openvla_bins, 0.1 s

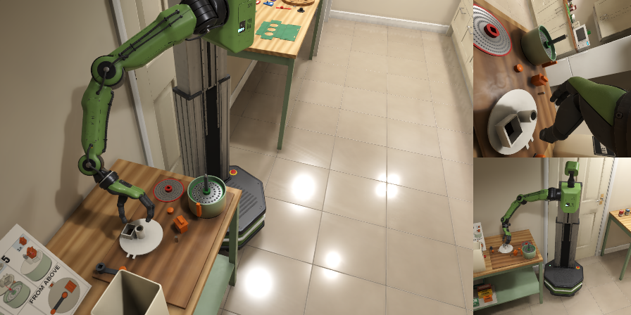R -324 196 1114, 10 98 18, 99 -12 7, 63, tips 15 8 124, 21 86 125, 4 86 125, -12 86 122. Base. Camera 1035, 2 -72 -69

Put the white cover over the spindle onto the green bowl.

127 132 131 128 128 128 165 128 128 128 128 128 128 128 128 128 128 128 128 128 128 128
